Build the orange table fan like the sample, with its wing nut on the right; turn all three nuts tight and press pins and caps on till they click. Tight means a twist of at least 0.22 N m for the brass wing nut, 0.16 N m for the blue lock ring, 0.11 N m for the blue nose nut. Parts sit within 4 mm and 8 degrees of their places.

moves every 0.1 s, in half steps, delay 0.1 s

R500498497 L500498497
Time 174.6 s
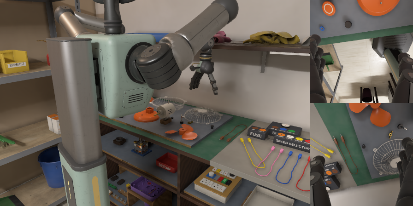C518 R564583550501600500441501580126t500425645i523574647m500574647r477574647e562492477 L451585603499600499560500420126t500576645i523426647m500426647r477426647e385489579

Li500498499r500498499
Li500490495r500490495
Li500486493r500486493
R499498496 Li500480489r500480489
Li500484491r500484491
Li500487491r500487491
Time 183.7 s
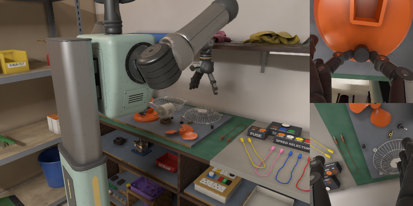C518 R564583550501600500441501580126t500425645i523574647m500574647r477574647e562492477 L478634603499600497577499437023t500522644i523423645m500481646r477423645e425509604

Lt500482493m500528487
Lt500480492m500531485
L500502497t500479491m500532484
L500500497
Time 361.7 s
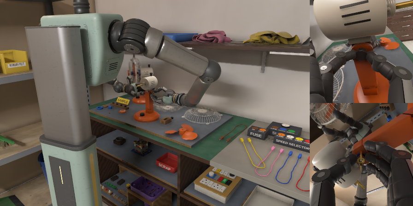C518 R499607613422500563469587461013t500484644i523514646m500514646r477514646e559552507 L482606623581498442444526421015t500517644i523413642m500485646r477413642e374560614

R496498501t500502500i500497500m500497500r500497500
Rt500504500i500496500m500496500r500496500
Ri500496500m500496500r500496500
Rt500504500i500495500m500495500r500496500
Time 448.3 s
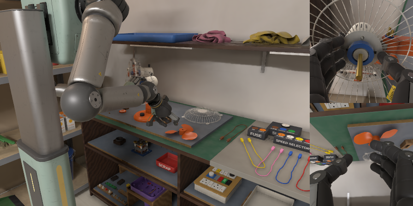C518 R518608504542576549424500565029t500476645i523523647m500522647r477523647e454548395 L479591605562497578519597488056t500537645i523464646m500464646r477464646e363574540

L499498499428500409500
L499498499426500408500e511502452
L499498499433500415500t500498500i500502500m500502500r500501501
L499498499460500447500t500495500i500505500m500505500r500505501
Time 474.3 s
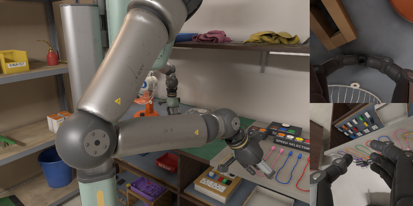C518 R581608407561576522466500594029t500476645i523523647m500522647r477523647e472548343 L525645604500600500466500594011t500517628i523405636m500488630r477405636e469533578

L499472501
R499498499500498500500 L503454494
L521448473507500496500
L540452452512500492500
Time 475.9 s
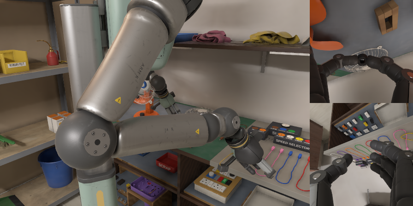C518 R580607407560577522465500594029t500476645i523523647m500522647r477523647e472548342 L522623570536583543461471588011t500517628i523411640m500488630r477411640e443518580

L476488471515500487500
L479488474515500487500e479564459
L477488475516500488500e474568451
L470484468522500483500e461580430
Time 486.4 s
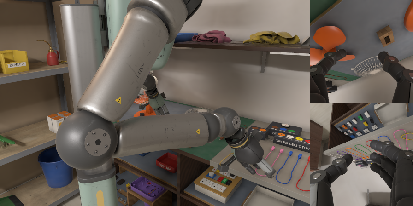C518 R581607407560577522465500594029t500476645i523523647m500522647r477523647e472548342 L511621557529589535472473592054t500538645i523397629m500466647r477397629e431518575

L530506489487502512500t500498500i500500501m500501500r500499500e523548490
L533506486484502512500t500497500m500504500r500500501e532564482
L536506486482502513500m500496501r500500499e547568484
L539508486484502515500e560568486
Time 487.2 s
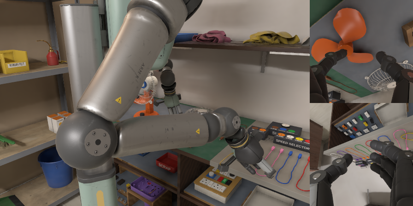C518 R581607407560576522465500594029t500476645i523523647m500522647r477523647e472548342 L525624553513598516477488597050t500535645i523399630m500467647r477397629e449540569

L546508482481504518500e599490526
L537506490485502513500e582476528
L522502494491500508500e547484516
hold
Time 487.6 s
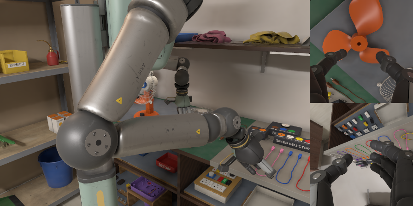C518 R581607407560577522465500594029t500476645i523523647m500522647r477523647e472548342 L535626549501600502480498598050t500535645i523399630m500467647r477397629e469542572

hold
hold
hold
R500500500 L500498500
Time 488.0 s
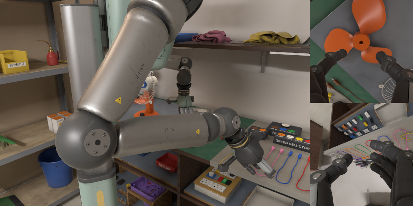C518 R580607407560576522465500594029t500476645i523523647m500522647r477523647e472548342 L536626549500600500480499598050t500535645i523399630m500467647r477397629e471541573

hold
L497496500
hold
hold
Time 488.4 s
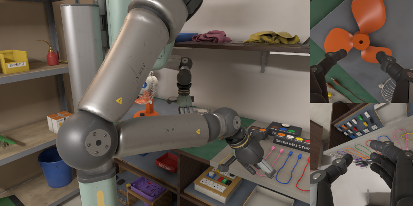C518 R581607407560577522465500594029t500476645i523523647m500522647r477523647e472548342 L536626549499600500480499598050t500535645i523399630m500467647r477397629e471541573

hold
hold
L499512499500502500500
L497526497500504500500e500500500
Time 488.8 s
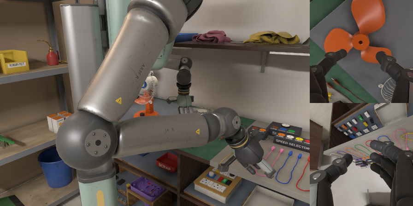C518 R581607407560577522465500594029t500476645i523523647m500522647r477523647e472548342 L536626549500600500480499598050t500535645i523399630m500467647r477397629e471541573

L496540496500506500500e501498501
L497546497500506500500e500504497
L497542497
L497530497
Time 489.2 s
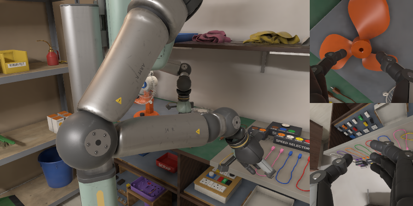C518 R581607407560577522465500594029t500476645i523523647m500522647r477523647e472548342 L536636549499600500484500599050t500535645i523399630m500467647r477397629e471542572

L497518497
L499510499500502497500
hold
L499500499500500500500
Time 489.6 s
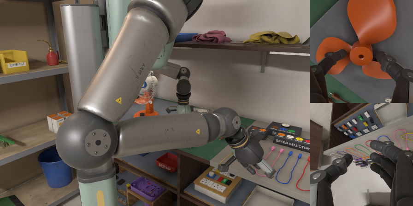C518 R581607407560576522465500594029t500476645i523523647m500522647r477523647e472548342 L536639548500600500485500599051t500535645i523399630m500467646r477397629e470543571

hold
Lt500498500m500501500
Lt500495500m500504500
Lt500492500m500508500
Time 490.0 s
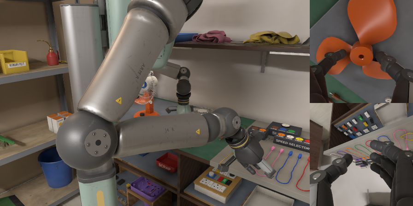C518 R581607407560577522465500594029t500476645i523523647m500522647r477523647e472548342 L536639548500600500484500599049t500534645i523399630m500467646r477397629e471543571

Lt500490500m500511500
L499500501t500492498i500500499m500512498r500502502
Lt500486495i500503502m500523493r500506505
Lt500480492i500506505m500530488
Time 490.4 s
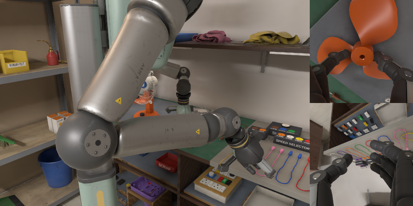C518 R581607407560576522465500594029t500476645i523523647m500522647r477523647e472548342 L536639548500600500484500599035t500528645i523401633m500475645r477399630e471543571

Li500506505m500526490r500506505
Lt500479493i500505504m500528489r500506505
Lt500485496i500504503m500520494r500506505
Lt500491499i500504503m500511498r500507505
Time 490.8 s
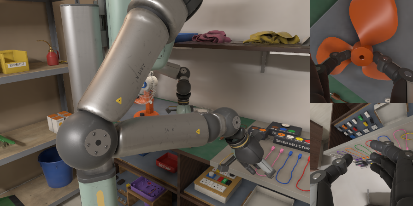C518 R581607407560577522465500594029t500476645i523523647m500522647r477523647e472548342 L536639548500600500484500599033t500527644i523408638m500476645r477406636e471543571

L499496499t500491498r500507504
R500500497 L499484499t500490498m500513497r500505504
R500502497500502500500 L496468498501500499500t500491498m500512497r500506503
R500500497 L487452501506494495500m500513497r500506504e488466525
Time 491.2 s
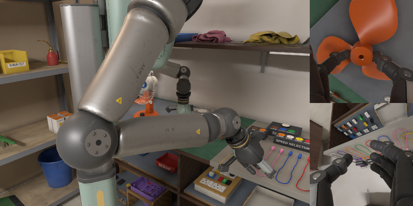C518 R581607407560577522466500594029t500476645i523523647m500522647r477523647e472548342 L536636548500600500484500599034t500527645i523411640m500475646r477413641e470542572

L469450504510486491500r500504502e469452534
L446464509518474481500t500489497m500516495r500504502e433444531
L426482511522468474500t500487496m500520493r500501500
L427488509520470474500t500485495m500523492r500502501
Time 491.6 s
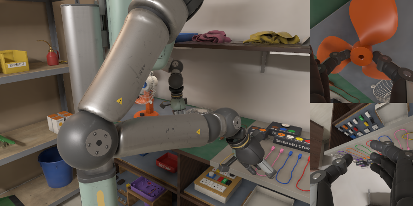C518 R581607407561577522466500594029t500476645i523523647m500522647r477523647e472548343 L526628551511598513467491594034t500527645i523411640m500475646r477418644e458530579

L439492507517474477500t500483494m500526490r500502501
L449492506515476478500t500480493m500530488r500503501
L456494505512480478500
L460494504509482481500t500479492m500531487
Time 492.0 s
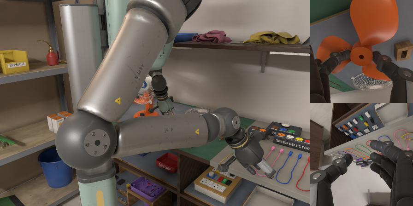C518 R581607407561577522466500594029t500476645i523523647m500522647r477523647e472548343 L514627552524593527450489586033t500526644i523411640m500476646r477421645e446519581

L462494505509484483500r500501500
L464494505509486483500
L464494505509486481500e471516483
L459494508509482478500e460532471
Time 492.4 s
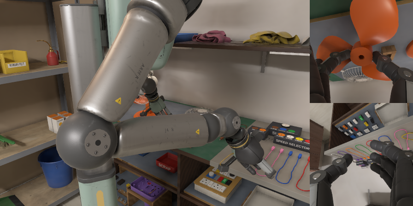C518 R581607407561577522466500594029t500476645i523523647m500522647r477523647e472548343 L507626554532588535439491579032t500526644i523411640m500476646r477422645e440517580

L453494511510480475500e456538464
L453494511511480474500e455540460
L444492513514478468500e453540454
L434488517515474460500e446536447
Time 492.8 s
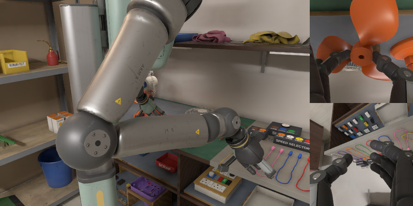C518 R581607407561577522466500594029t500476645i523523647m500522647r477523647e472548343 L496624556542578546427499568032t500526644i523411640m500476646r477422645e431524572

L432480524515472454500e439524445
L438472530514474450500e437514443
L445460537512476448500e439502448
L454452542511478450500e435492443
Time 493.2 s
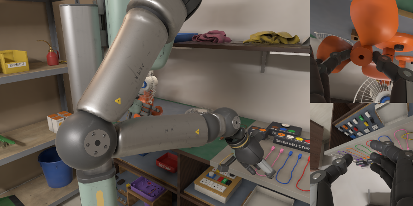C518 R581607407561576522466500594029t500476645i523523647m500522647r477523647e472548343 L484619562554559560419518556032t500526644i523411640m500476646r477422645e421526564

L460446548509480448500e433486439
L462444551508482447500e438484438
L465442551508486447500e448488440
L464440552507490445500e455494439
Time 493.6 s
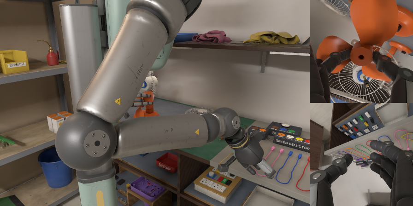C518 R581607407561576522466500594029t500476645i523523647m500522647r477523647e472549343 L475605574564529571426550546032t500526644i523411640m500476646r477422645e405523549

L465442551507492445500e462500437
L468444551505494446500e469510433
L474452543504498453500e477514440
L480464532503500465500e485514448
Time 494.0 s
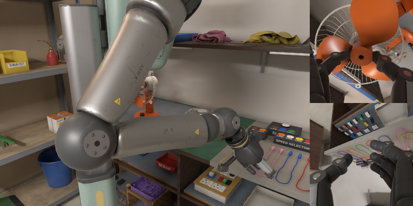C518 R581607407561576522466500594029t500476645i523523647m500522647r477523647e472549343 L468594584567504574446572545032t500526644i523411640m500476646r477422645e399523539

L489478518502500479500e492512464
Lt500483495m500526490r500501501e498506486
L501498501t500490498i500501500m500516495
Lt500491498m500514496
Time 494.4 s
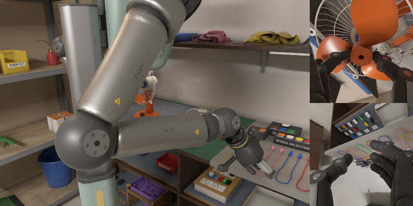C518 R581607407561576522466500594029t500476645i523523647m500522647r477523647e472548343 L466590588567494574456577546033t500526644i523412640m500476646r477422645e397525532

hold
Li500503502
Li500506503
L504500499
Li500503501r500499499
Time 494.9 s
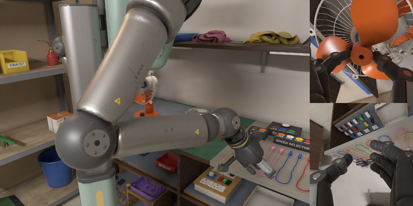C518 R581607407561576522466500594029t500476645i523523647m500522647r477523647e472548343 L466590588567494574456577546033t500527645i523414642m500476646r477423646e397525532

Li500503501
Li500503501
hold
L503498500
L510498508501498499500
L513498515501496499500e501510489
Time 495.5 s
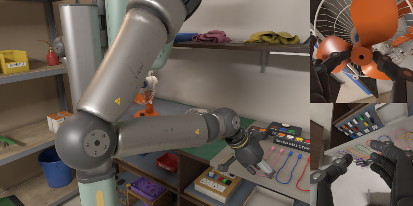C518 R581607407561576522466500594029t500476645i523523647m500522647r477523647e472548343 L466590588567494574456577546033t500527645i523421644m500476646r477422645e397525532

L512498513e498508486
L508498509e498504489
L508498509e499504490
L507498507e498504489
